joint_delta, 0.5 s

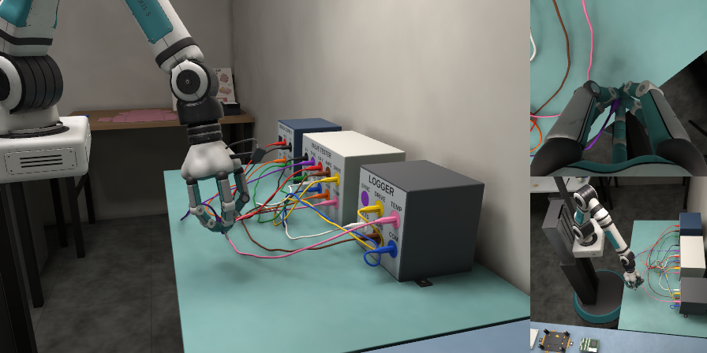R joints 42 19 128 -15 21 162, 386 -324 93, 9 -22 -97, -98 15 -13, 6, tips 0 -10 143, 11 -4 143, 6 8 143, -6 13 144, -12 -7 144. Torso joints 666. Base. Camera 217 -1003 393, 33 90 -29, 94 -35 -1

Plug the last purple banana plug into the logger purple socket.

R461455533455326360498t500515490i476508481m486481483r510475482l525515479 B500500500
